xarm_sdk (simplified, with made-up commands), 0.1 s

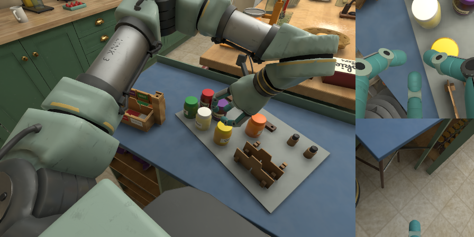R 289 -437 198, 64 52 -56, 54 -83 -15, 142, tips 0 -82 147, 71 41 147, -71 41 147. L 450 167 175, 8 50 -86, 99 -15 0, 23, tips 0 20 146, 17 -10 147, -17 -10 147. Base. Head 38 46. Camera 89 48 521, 55 43 -72, 61 -79 0
right.set_servo_cartesian([289.0, -437.0, 197.8, -164.9, -54.2, 20.8])
right.set_gripper_position(850)
right.move_thumb(0.0, -81.8, 146.7)
right.move_index(70.7, 40.8, 146.7)
right.move_middle(-70.7, 40.8, 146.7)
left.set_servo_cartesian([450.4, 166.7, 174.6, 179.9, -30.2, 81.6])
left.set_gripper_position(140)
left.move_thumb(0.0, 20.1, 146.4)
left.move_index(16.6, -9.9, 146.5)
left.move_middle(-17.0, -9.9, 146.9)
base.move(0.0, 0.0, 0.0)
head.move(37.8, 46.0)

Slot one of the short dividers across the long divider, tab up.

right.set_servo_cartesian([288.9, -437.2, 197.7, -165.0, -54.3, 20.9])
left.set_servo_cartesian([461.5, 87.8, 173.5, 180.0, -30.3, 76.5])
left.move_thumb(0.0, 20.7, 146.1)
left.move_index(17.4, -10.2, 146.1)
left.move_middle(-16.9, -9.8, 146.9)
base.move(0.1, 0.2, 0.0)
